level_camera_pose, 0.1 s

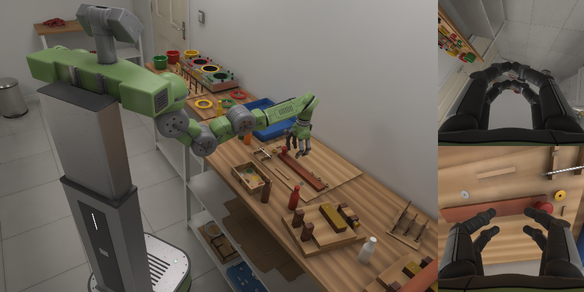R 393 859 1147, 0 100 0, -40 0 92, 47, tips 18 -33 147, 18 30 146, -18 30 146, -18 -30 146. L -682 698 1518, -3 71 71, -85 35 -39, 0, tips 18 7 146, 18 -6 146, -18 -6 146, -18 7 146. Base. Camera 961, 2 59 80, 100 -4 0
R598715537500600500460500592047t500500500i500500500m500500500r500500500 L329674630497571571415535461000t500500500i500500500m500500500r500500500 B500500500

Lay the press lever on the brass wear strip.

R599715535500600500487500599054t500498500i500504501m500505501r500495501 L329675630497571570415535461000t500498499i500504498m500504499r500496499
